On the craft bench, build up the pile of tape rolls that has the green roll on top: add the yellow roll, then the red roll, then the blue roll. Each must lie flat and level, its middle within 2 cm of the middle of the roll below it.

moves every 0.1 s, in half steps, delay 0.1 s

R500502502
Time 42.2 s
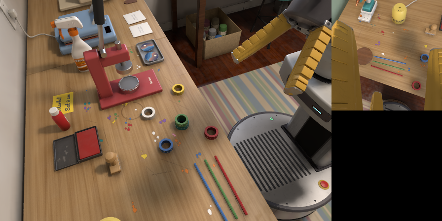C553 R537571317445570453426485565101e618505386

R500496502
R503480504e503482504
R505464505e503464504
R505458503e502456502
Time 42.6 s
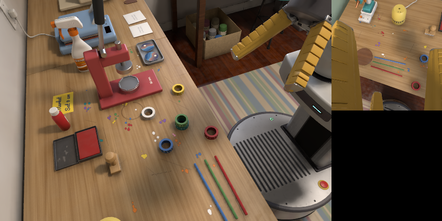C553 R537568317445570453426485565100e618504386

R502464502e500458500
R500476502e498468498
hold
hold
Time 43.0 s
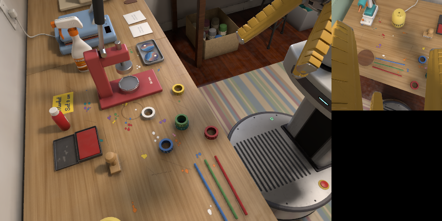C553 R538561317445570453426485565100e618495386

hold
hold
hold
R489518516503498506467
R477540532510498510500
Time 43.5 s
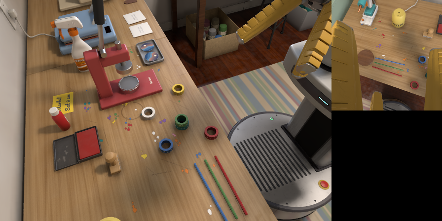C553 R537561317445569454426485565100e618495386

R466560548515496514500
R457570558518496519500
R451576567522496521500
R448578574524496520500
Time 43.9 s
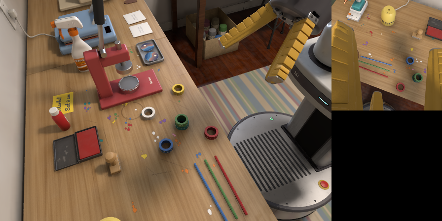C553 R531572325440568458426472561098e613495383

R448578578523498518500
R449576580523500516500
R451574581525500516500
R454574585525500516500
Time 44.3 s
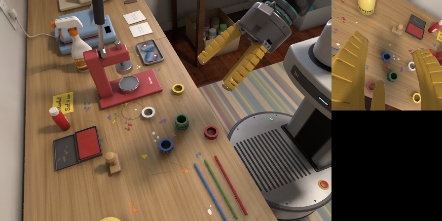C553 R519591342431565470430450551068e595499376

R458574588527500514500
R461574590527500514500
R465572589526500512500
R469572591528500509500
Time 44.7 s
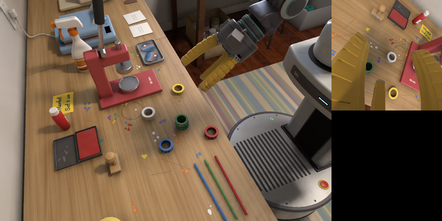C553 R511604357425563480435436541068e580504375

R475574593528500509500
R481576592528500509500
R487578589530500507500
R493580588532498507500
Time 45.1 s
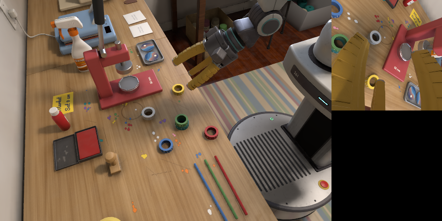C553 R505620375421561493440425526068e560518380

R502582581531496505500
R509578567529496503500
R518562546517498503500
R522544525506502501500
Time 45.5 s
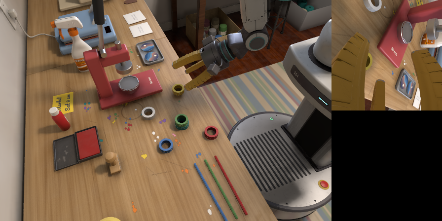C553 R505637391419558504442419507068e544537389

R518524511
hold
hold
hold
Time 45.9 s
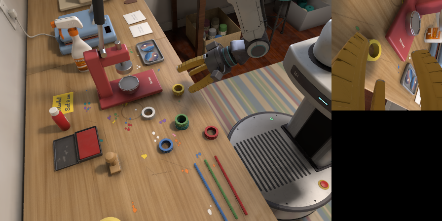C553 R508643394419558507442418505068e540544392

hold
hold
R502502502
R502504502
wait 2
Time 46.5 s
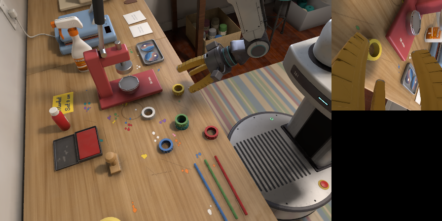C553 R508643394419558507442418505068e540545392

hold
R486514502
R468530503
R460538503
R462538502
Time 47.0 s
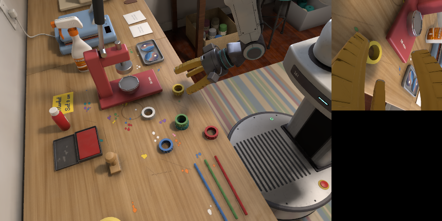C553 R503647395419558507442418505068e538549392

R468532501
R478522502500500500469
R490514502
R498510502
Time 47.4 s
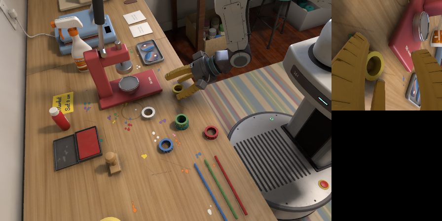C553 R497653395419558507442418505068e537553392

hold
hold
hold
hold
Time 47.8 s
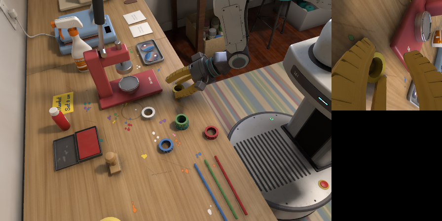C553 R497654395419558507442419505048e537554392

hold
hold
hold
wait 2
R503484491500498500500
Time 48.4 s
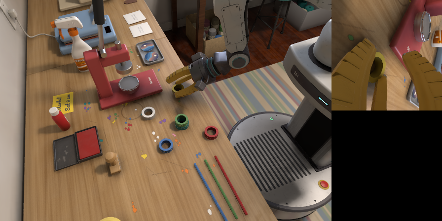C553 R497654395419558507442418505046e537554392

R502466477500494500500
R502460451500488500500
R505464422500482500500
R506470404500478500500
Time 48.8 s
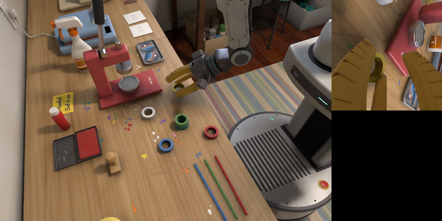C553 R497648390419558503442419502046e539548388

R505478398500476500500
R505484398500476502500
R506488406498478500500
R505494424498482500500
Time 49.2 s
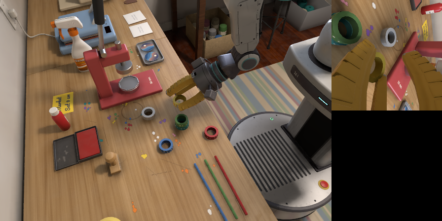C553 R498643369419558489443418492046e542542375

R505498446500486500500
R503502471
hold
hold
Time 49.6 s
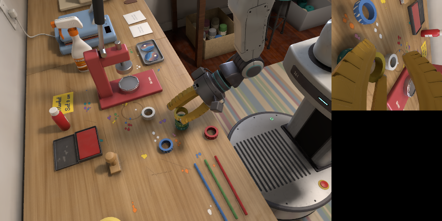C553 R498642357421558481444419486046e544541368

hold
hold
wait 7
R502510500
R502520500
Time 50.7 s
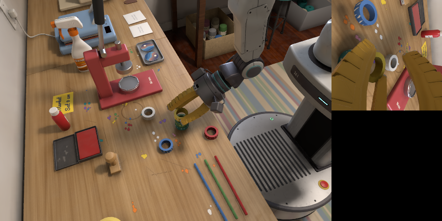C553 R498642357421558481444419486046e543542368

R502522500
R500516502500500500523
hold
hold
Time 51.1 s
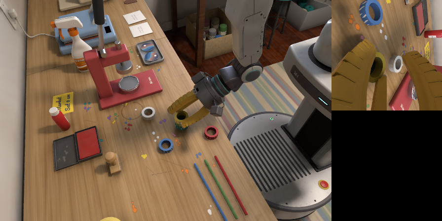C553 R499646357421558481444419486046e542545367

R502502502
hold
hold
hold
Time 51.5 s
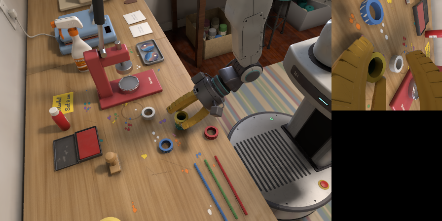C553 R499646357421558481443419486059e542545367

hold
hold
hold
R500482502
R506464499
